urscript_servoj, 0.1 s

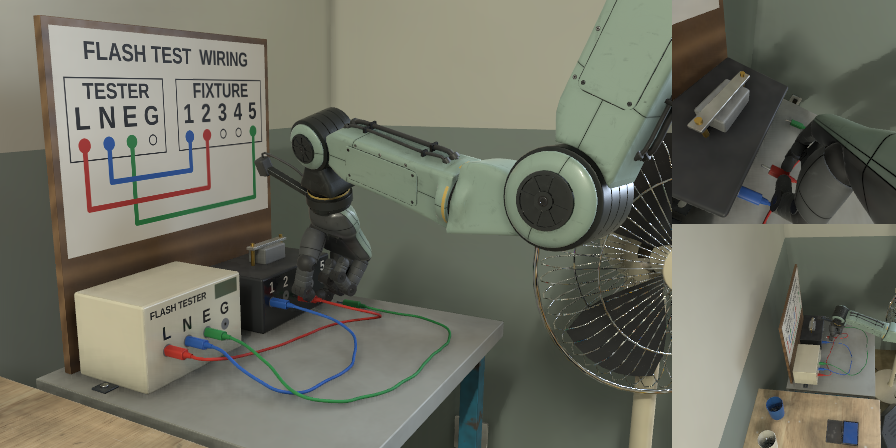R joints -27 16 87 -17 -92 84, 588 217 920, -5 35 -93, 54 -78 -32, 0, tips 22 43 129, 24 68 131, 8 54 76, -14 52 67. Torso joints 797. Base. Camera -323 498 1234, 93 -32 -20, -33 -94 0
servoj([-0.4695, 0.2798, 1.5179, -0.3004, -1.6142, 1.4671])
rq_move(255)
set_thumb([0.022, 0.043, 0.129])
set_index([0.024, 0.068, 0.131])
set_middle([0.008, 0.054, 0.076])
set_ring([-0.014, 0.052, 0.067])
set_torso([0.797])
set_base([0.000, 0.000, 0.0000])

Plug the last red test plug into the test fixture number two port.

servoj([-0.4704, 0.2831, 1.5080, -0.3007, -1.6052, 1.4671])
set_thumb([0.023, 0.054, 0.124])
set_index([0.027, 0.057, 0.125])
